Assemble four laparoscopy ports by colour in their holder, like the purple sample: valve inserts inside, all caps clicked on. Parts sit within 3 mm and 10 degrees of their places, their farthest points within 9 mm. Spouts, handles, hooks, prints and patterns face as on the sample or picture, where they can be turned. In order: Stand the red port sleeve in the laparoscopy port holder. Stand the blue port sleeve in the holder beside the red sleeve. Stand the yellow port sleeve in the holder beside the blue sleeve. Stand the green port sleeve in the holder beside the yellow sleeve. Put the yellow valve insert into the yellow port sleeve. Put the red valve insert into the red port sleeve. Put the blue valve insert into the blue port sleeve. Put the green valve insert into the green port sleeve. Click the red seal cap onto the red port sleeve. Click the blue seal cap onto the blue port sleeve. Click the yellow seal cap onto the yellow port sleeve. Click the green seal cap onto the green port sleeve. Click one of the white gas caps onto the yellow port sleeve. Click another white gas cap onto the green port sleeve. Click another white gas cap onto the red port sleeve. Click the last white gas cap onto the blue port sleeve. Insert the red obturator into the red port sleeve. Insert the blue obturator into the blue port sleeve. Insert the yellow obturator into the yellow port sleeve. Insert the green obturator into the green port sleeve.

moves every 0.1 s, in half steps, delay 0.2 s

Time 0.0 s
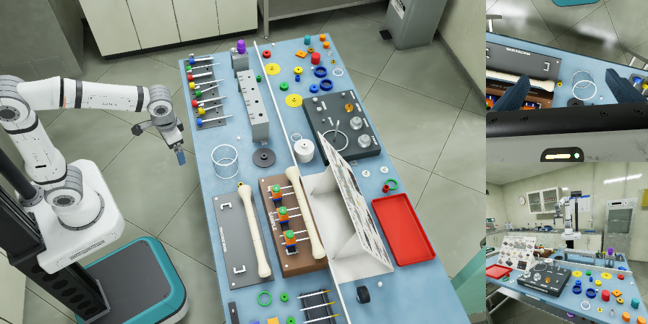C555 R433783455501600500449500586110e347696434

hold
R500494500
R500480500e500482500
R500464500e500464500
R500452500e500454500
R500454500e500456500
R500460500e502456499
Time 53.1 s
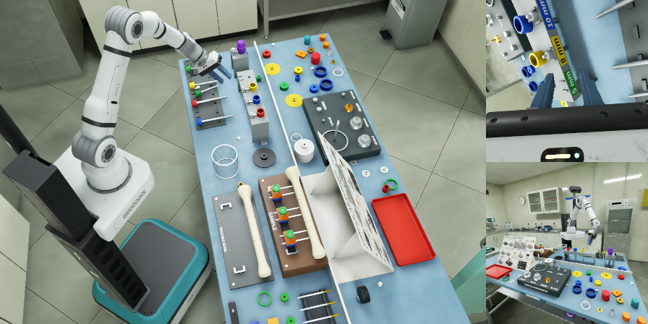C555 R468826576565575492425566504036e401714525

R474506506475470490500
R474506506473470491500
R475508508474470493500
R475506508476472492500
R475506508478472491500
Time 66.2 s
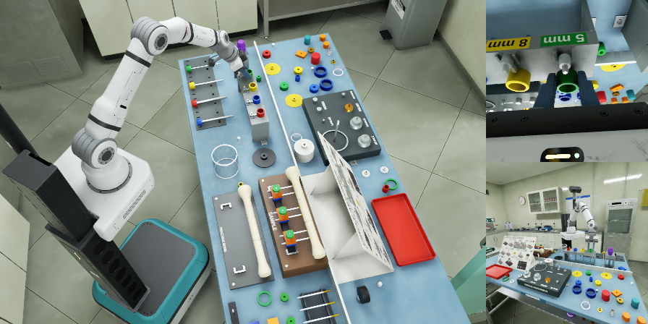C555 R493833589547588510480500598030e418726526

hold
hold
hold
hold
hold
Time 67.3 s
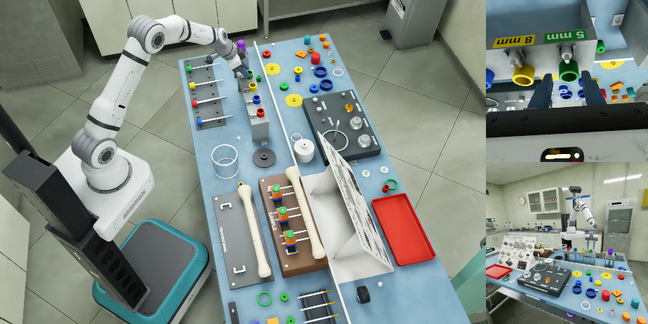C555 R491827588546588509481500598041e417723524

R496486393504534507500
R496488384504538507500
R494490380504540507500
R494492380504540507500
R494496380504540507500
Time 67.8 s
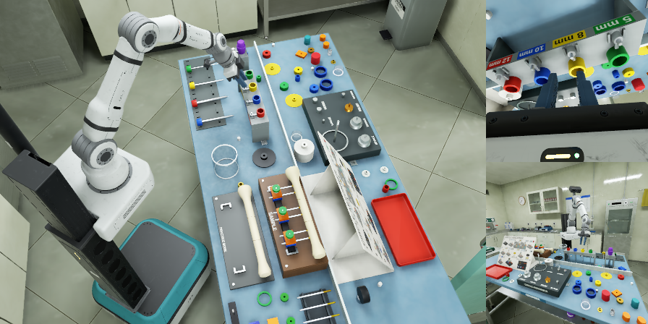C555 R489822560543590499512496599027e414710510

R494498380504540509500
R494502380503538510500
R494504380502538508500
R493508383502540508500
R493510383504540507500
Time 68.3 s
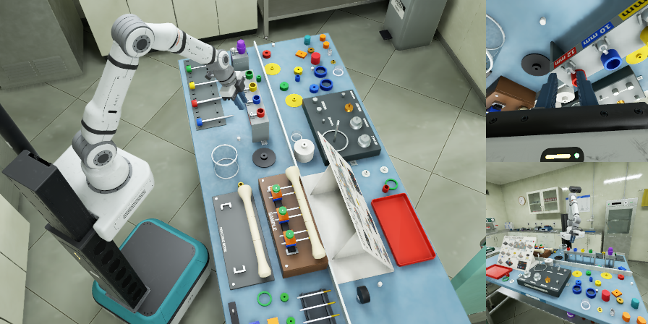C555 R487822530534593489545494589027e414703497

R493514383504540507500
R492516381504538507500
R493518383504538507500
R492522386504540507500
R492528386502540508500
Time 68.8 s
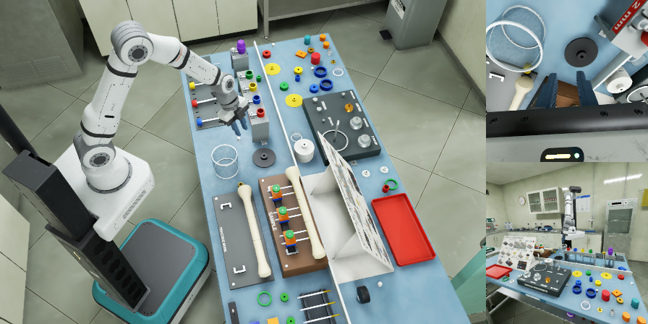C555 R485826502524596483571495570027e416700487

R492534390502538508500
R492552399504534507500
R493568414503528505500
R496582442500518504500
R499582467501512502500
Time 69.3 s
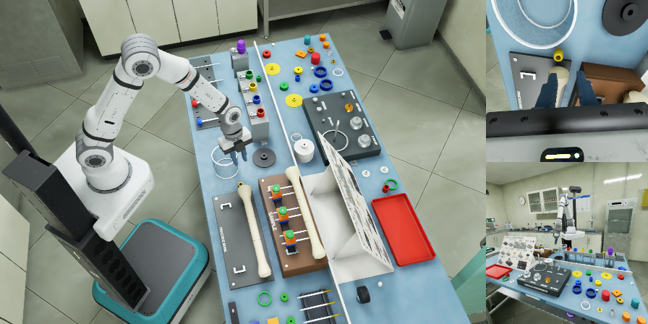C555 R483838472510598481591499541027e426704474

R499564485
R499540494500502500500
R500518500
hold
hold
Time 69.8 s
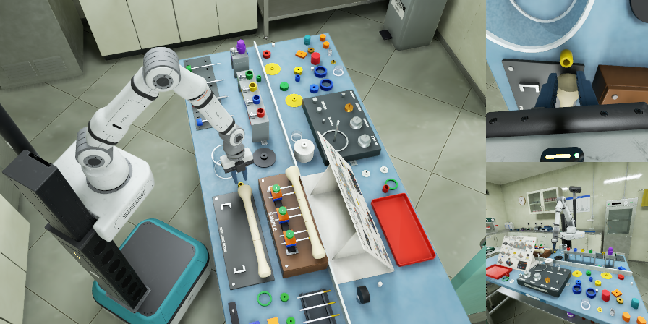C555 R483852468508598481593500536027e436712472

hold
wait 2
R498510501
R498522501
R498534501
R500538500
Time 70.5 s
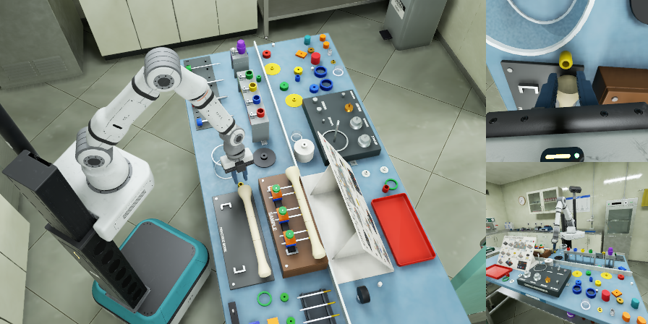C555 R483852468508598481593499536027e437713473

R499530498
R499518498
R500508500
hold
hold
